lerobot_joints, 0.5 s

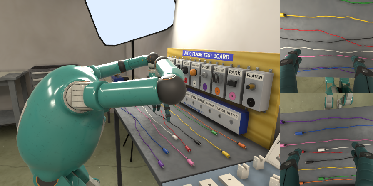R joints 105 68 -61 120 104 -97 -12, 411 -158 129, 0 0 -100, 0 100 0, 126, tips 0 -75 146, 12 74 147, -12 74 147. L joints 101 62 -57 104 -83 103 -24, 486 165 129, 0 0 -100, 0 -100 0, 126, tips 0 75 145, 12 -74 147, -12 -74 147. Torso joints 422. Base. Camera 64 -972 462, 27 93 -25, 96 -29 -2
{"right_j1.pos": 105.1, "right_j2.pos": 68.3, "right_j3.pos": -61.1, "right_j4.pos": 120.5, "right_j5.pos": 103.7, "right_j6.pos": -97.2, "right_j7.pos": -12.3, "right_grip.pos": 100, "right_thumb_x.pos": 0.0, "right_thumb_y.pos": -74.9, "right_thumb_z.pos": 145.6, "right_index_x.pos": 11.5, "right_index_y.pos": 73.6, "right_index_z.pos": 146.7, "right_middle_x.pos": -11.5, "right_middle_y.pos": 73.6, "right_middle_z.pos": 146.7, "left_j1.pos": 101.0, "left_j2.pos": 61.9, "left_j3.pos": -56.6, "left_j4.pos": 103.7, "left_j5.pos": -83.1, "left_j6.pos": 103.0, "left_j7.pos": -24.3, "left_grip.pos": 100, "left_thumb_x.pos": 0.0, "left_thumb_y.pos": 75.1, "left_thumb_z.pos": 145.4, "left_index_x.pos": 11.5, "left_index_y.pos": -74.1, "left_index_z.pos": 146.5, "left_middle_x.pos": -11.5, "left_middle_y.pos": -74.1, "left_middle_z.pos": 146.5, "t1.pos": 422.1, "forward.pos": 0.0, "left.pos": 0.0, "turn_left.pos": 0.0}

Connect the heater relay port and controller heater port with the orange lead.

{"right_j1.pos": 105.2, "right_j2.pos": 68.3, "right_j3.pos": -61.1, "right_j4.pos": 120.9, "right_j5.pos": 103.8, "right_j6.pos": -97.2, "right_j7.pos": -11.8, "right_grip.pos": 100, "right_thumb_x.pos": 0.0, "right_thumb_y.pos": -74.9, "right_thumb_z.pos": 145.6, "right_index_x.pos": 11.5, "right_index_y.pos": 73.6, "right_index_z.pos": 146.8, "right_middle_x.pos": -11.5, "right_middle_y.pos": 73.6, "right_middle_z.pos": 146.8, "left_j1.pos": 100.9, "left_j2.pos": 62.2, "left_j3.pos": -56.4, "left_j4.pos": 104.2, "left_j5.pos": -83.0, "left_j6.pos": 102.9, "left_j7.pos": -24.1, "left_grip.pos": 100, "left_thumb_x.pos": 0.0, "left_thumb_y.pos": 75.1, "left_thumb_z.pos": 145.4, "left_index_x.pos": 11.5, "left_index_y.pos": -74.1, "left_index_z.pos": 146.5, "left_middle_x.pos": -11.5, "left_middle_y.pos": -74.1, "left_middle_z.pos": 146.5, "t1.pos": 422.1, "forward.pos": 41.3, "left.pos": -35.3, "turn_left.pos": 1.3}
